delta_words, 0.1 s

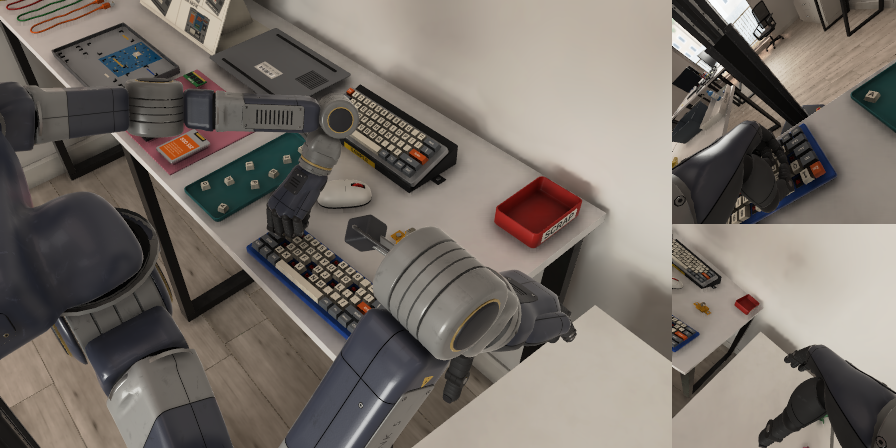R 124 554 364, 0 100 0, 74 0 67, 96, tips 15 -12 123, 21 106 124, 4 106 125, -13 107 122, -28 104 102. L -126 873 851, 0 100 0, 74 0 67, 0, tips 17 -38 107, 19 -52 108, 6 -43 74, -10 -40 66, -22 -39 60. Base. Camera 920, -4 71 70, 100 5 0

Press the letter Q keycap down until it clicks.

R right 0 L down 1 open 1t500496500i500501500m500500500r500500500l500500499
